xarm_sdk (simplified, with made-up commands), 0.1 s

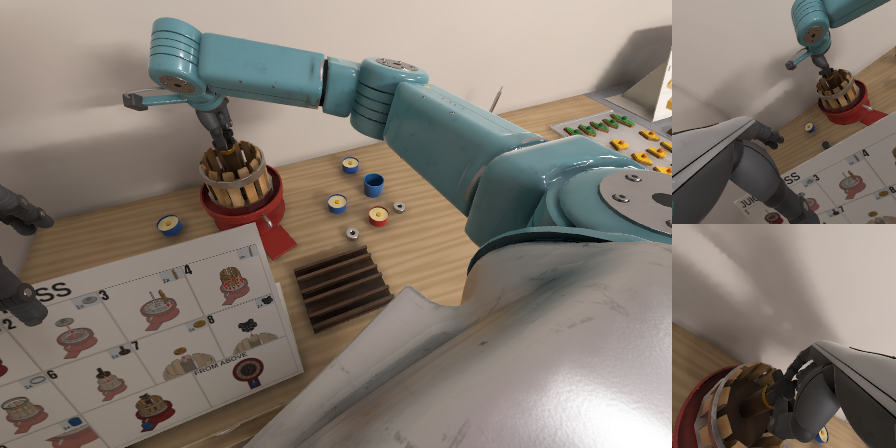R 623 -214 1069, 0 0 -100, 82 -57 0, 14, tips 13 26 106, 18 66 108, 6 45 63. L 399 70 1184, 0 1 -100, -99 16 0, 96, tips 15 12 123, 21 -106 124, 4 -106 125. Base. Head -43 52. Camera 106 -52 1407, 45 -42 -78, -68 -73 0
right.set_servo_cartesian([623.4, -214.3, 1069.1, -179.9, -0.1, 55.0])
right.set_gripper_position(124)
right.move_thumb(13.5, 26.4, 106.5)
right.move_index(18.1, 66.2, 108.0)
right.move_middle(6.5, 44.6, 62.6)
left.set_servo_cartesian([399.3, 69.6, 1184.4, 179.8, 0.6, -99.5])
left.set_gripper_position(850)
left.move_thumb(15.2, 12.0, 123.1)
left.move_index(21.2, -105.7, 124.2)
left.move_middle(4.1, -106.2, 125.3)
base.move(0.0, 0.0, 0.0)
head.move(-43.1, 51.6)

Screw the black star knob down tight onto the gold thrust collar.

right.set_servo_cartesian([624.1, -213.6, 1068.1, -179.9, -0.1, 45.0])
right.set_gripper_position(0)
right.move_thumb(18.8, 32.4, 103.5)
right.move_index(19.1, 57.2, 104.0)
right.move_middle(6.5, 44.6, 63.4)
left.set_servo_cartesian([399.7, 69.6, 1184.4, 179.8, 0.5, -99.4])
head.move(-43.0, 51.6)
